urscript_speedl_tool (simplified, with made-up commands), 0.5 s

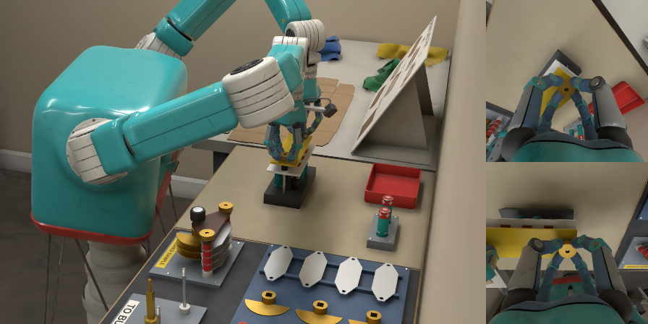R 98 618 1341, 0 100 -1, -87 -1 -49, 19, tips 0 -16 123, 17 0 122, 0 17 123, -16 0 123. L 138 617 1471, 0 100 0, 37 0 93, 19, tips 0 15 123, 16 0 123, 0 -17 122, -16 0 122. Base. Camera 1536, 1 43 90, 100 -1 0

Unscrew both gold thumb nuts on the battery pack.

right: speedl(in_tool([0.000, -0.001, 0.000, 0.00, 0.00, -0.90]), a=5)
right: rq_move(208)
right: set_thumb([0.000, -0.027, 0.010])
right: set_index([0.035, 0.000, 0.015])
right: set_middle([0.000, 0.038, 0.017])
right: set_ring([-0.038, 0.000, 0.017])
left: speedl(in_tool([0.000, 0.001, -0.001, 0.00, 0.00, -0.89]), a=5)
left: rq_move(210)
left: set_thumb([0.000, 0.031, 0.015])
left: set_index([0.044, 0.000, 0.022])
left: set_middle([0.000, -0.041, 0.020])
left: set_ring([-0.040, 0.000, 0.020])
set_base([0.000, 0.000, 0.000])
